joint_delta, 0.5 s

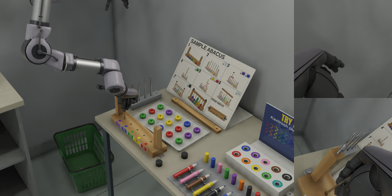R joints -27 20 97 54 -45 -60, 257 -308 92, 1 1 -100, 73 68 1, 0, tips 16 39 125, 21 55 125, 5 47 119, -11 40 67, -27 37 59. L joints -10 19 121 13 -73 10, 425 337 315, 0 0 -100, -100 0 0, 96, tips 15 12 123, 26 -105 124, 5 -106 125, -16 -106 122, -40 -102 103. Torso joints 733. Base. Camera -143 -1648 1073, 29 78 -55, 93 -36 0

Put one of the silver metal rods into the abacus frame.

R508495480507504483501t500499500i500503500m500502501r500500500l500500500 B500500500
